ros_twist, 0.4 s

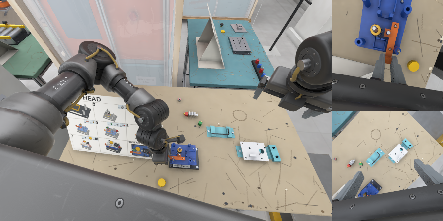R 431 -219 1260, 35 -23 -91, -38 -92 8, 110. L 316 64 939, 4 -24 -97, -98 -19 0, 13. Base. Head 14 55. Camera 120 18 1576, 55 14 -82, 25 -97 0

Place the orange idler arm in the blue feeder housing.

right_twist: {linear: {x: 0.000, y: 0.000, z: 0.000}, angular: {x: 0.00, y: 0.00, z: 0.00}}
right_gripper: {position: 0.110}
left_twist: {linear: {x: 0.000, y: -0.001, z: -0.006}, angular: {x: 0.00, y: 0.00, z: 0.00}}
left_gripper: {position: 0.000}
cmd_vel: {linear: {x: 0.000, y: 0.000}, angular: {z: 0.000}}
head: {pan: 0.00, tilt: 0.00}
